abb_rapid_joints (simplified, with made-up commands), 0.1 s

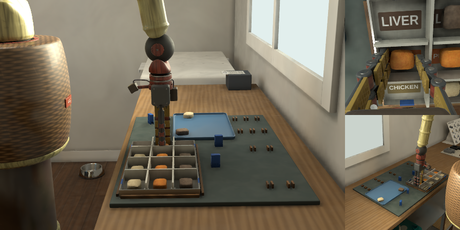R joints 5 30 50 89 -1 9 -6, 487 -44 43, 0 0 -100, 3 -100 0, 44. Torso joints 423. Camera 583 -1283 487, -5 96 -28, 100 5 -2
MoveAbsJ [5.5,30.5,50.1,89.5,-0.8,9.5,-6.3], v10, fine, tool0;
g_MoveTo 43.9;
Set_torso [423.0];

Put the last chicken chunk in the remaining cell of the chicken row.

MoveAbsJ [5.1,27.6,49.5,91.5,-0.9,10.9,-5.9], v150, fine, tool0;
g_MoveTo 51.9;
